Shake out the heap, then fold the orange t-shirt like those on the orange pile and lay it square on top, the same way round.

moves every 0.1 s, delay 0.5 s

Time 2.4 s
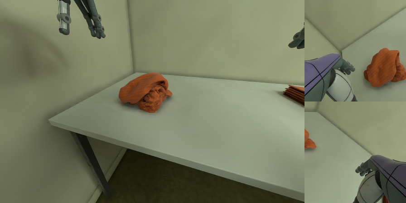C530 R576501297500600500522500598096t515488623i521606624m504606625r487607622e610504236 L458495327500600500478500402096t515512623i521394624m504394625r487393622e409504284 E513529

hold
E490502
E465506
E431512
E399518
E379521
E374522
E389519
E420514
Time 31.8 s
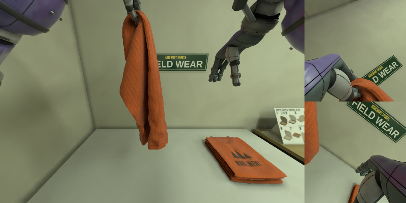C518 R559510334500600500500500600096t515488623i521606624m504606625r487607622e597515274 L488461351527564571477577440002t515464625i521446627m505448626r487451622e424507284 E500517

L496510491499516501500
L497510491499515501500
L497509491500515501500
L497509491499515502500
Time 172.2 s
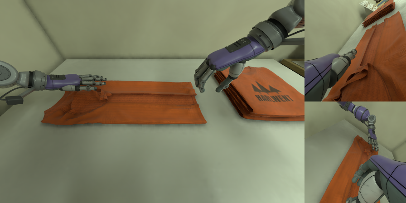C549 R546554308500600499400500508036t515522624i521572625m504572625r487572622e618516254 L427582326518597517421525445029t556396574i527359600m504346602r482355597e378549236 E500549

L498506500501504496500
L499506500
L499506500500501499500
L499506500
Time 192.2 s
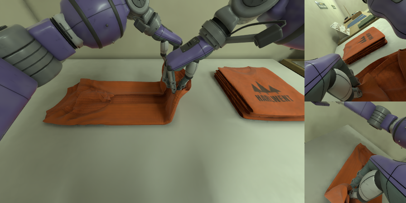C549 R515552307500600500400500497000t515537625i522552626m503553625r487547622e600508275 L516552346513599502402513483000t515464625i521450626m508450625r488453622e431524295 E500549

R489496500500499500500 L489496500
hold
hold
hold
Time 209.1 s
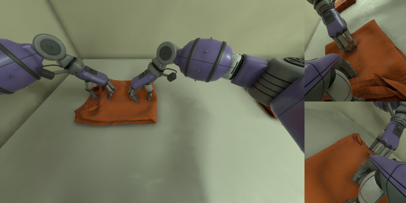C549 R488587328499600500400499490042t515518624i521575625m504575625r487576622e574537294 L442584328487599497404486475043t515482624i521424625m504424625r488424622e388537264 E500549

Rt500501500 Lm500499500
Rr501500500
L500500500i501499500
hold
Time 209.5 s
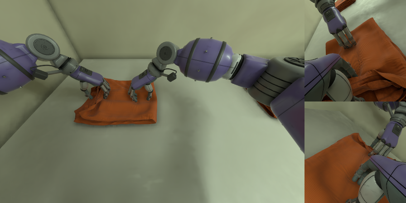C549 R488587328499600500400499490042t515518624i521575625m504575625r487576622e574537294 L438584328487599497404486474042t515482624i521424625m504426625r488424622e386537262 E500549

hold
hold
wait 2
Rr499500500
Ri499500500
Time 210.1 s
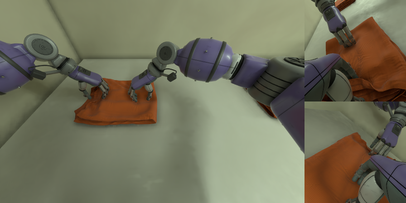C549 R488587328499600500400499490042t515519624i520575625m504575625r487576622e574537294 L437584328486599497404486474042t515482624i521425625m504425625r488424622e386537262 E500549

Rt499500500
hold
hold
hold
Rt501500500i501500500
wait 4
Rr501500500 L497500500500501501500
Rm500500501 L493500501499501502500
L489500501499501503500
L486500501499502503500
Rt500499500 L484499501499502504500
Rr499500500 L484499501499502504500
L485500501499502505500
Rm500501500 L484500501499502505500
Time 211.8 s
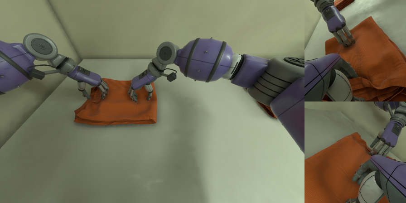C549 R488587328499600500400499490042t515519624i521575625m504575626r488576622e574537294 L435584329485599496404484476042t515482624i521425625m504425625r488424622e386536262 E500549

L485499501499502505500
L485497501499502504500
L487494501499502503500
L489490501499502502500
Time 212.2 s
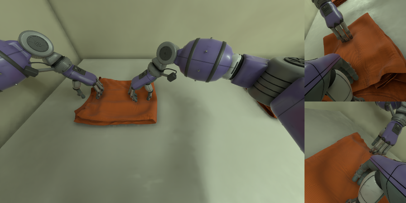C549 R488587328499600500400499490042t515518624i521575625m504575626r488576621e574537294 L428583329479598495405479479042t515482624i521425625m504425625r488424622e386536262 E500549

Rt500501500m500501500r500500501 L493487501
L497486501500501501500
L499485501
L501485501e501492502
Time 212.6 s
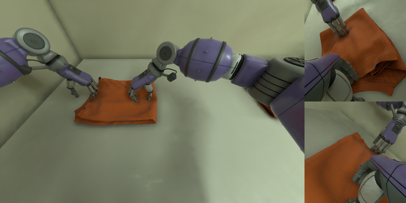C549 R488587328499600500400499490042t515518624i521575625m504575626r487576621e574537294 L423583329474596495406473481042t515482624i521425625m504425625r488424622e386535262 E500549

Ri500501501 L501487501e501492502
Rr500500499 L501491501
L500496501
L500498501
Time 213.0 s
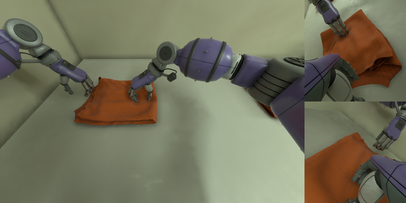C549 R488587328499600500400499490042t515519624i521575625m504575625r487576622e574537294 L419577329471596495406471484042t515482624i521425625m504425625r488424622e387533263 E500549

hold
Rt500499500i500501500
hold
L500501500
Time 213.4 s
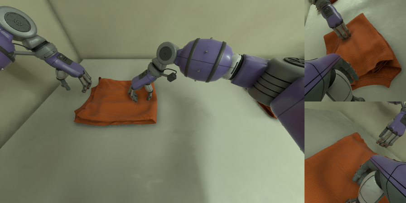C549 R488587328499600500400499490042t515519624i521575626m504575625r487575622e574537294 L419573329471596495406471484042t515482624i521425625m504425625r488424622e387531263 E500549

R500499500t500494500i500506500m501506500r500506500 L504498501500500499500t500505500i500495500m500495500r500495500
R501492499500501498500t500493500i500507500m501507500r500507500 L510493503500500497500
R501483498i500507499m500507500r500507500 L519488506501501495500
R502477496t500498500i500504499m500503500r500502500 L528485509501502494500
R504477493t500501500i500500499m499499500r500499500 L535487512501502494500
R506482490499501499500i500498500 L539490514501502495500
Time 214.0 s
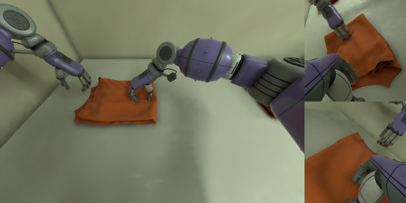C549 R488587328499600500400499490042t515518624i521575626m504575625r487576621e574537294 L419572330471596495406471484042t515482624i521425625m504425625r488424622e387531263 E500549

R507487488 L540494514501501495500e517499520
R507489488 L540495514501502495500e517497518
R507489488 L539496514501502495500
R507489488500501500500 L540495514501502496500
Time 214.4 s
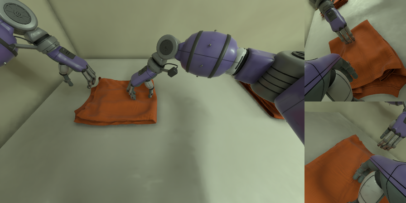C549 R489580327500600500400500491056t515512624i521583625m504582625r487582621e576532293 L429567332478597496404478485052t515487624i521420625m504420625r488419622e391530269 E500549

R507491488 L540497513500502496500
R508493487 L541499512500502496500
R509496485 L541502512501502496500
R509499484500501500500 L541504511501501496500
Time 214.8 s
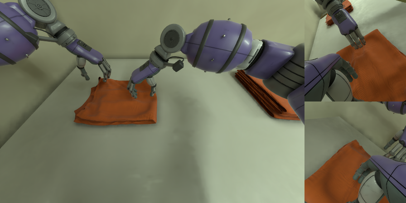C549 R492574322501600500400501492052t515513624i521580625m504581625r487581621e580529292 L446564338485599498402485487052t515487624i521420625m504420625r488419622e398529277 E500549

R509500484 L541505510501502497500e525500515
R508500484499501500500 L541505510501502497500
R508500485499501500500 L540504510501502497500
R508501484500501500500 L540506510500502496500
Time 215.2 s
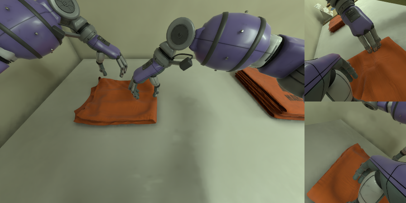C549 R495571317501600500400501493052t515513624i521580625m504581625r487581621e585527289 L463563344490600498401490490052t515487624i521420625m504420625r488419622e409530285 E500549

R508502485 L540508509
R508505487500501500500 L539514506501501497500
R506507489 L534516503501502498500
R504506492 L526514503e519504505
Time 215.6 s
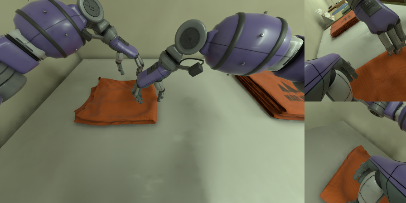C549 R498571310501600499400501495052t515513624i521580625m504581625r487581621e591527286 L480565348495600500400495493052t515487624i521420625m504420625r488419622e420531291 E500549

R502503495 L516509502500501499500e511501502
L507504500500500499500
hold
R500500500
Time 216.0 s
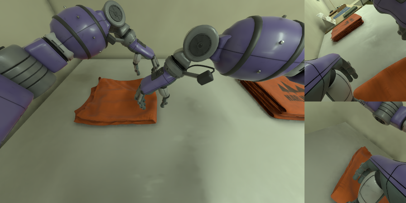C549 R502572304501600500400501496052t515513624i521580625m504581625r487581621e595528283 L497570351499600500400499495052t515487624i521420625m504420625r488419622e432534295 E500549

hold
R501505500500501502500 L500505501500500501500
R502513501500501505500 L500513501500500504500
R503519501500500506500 L500520501500500505500
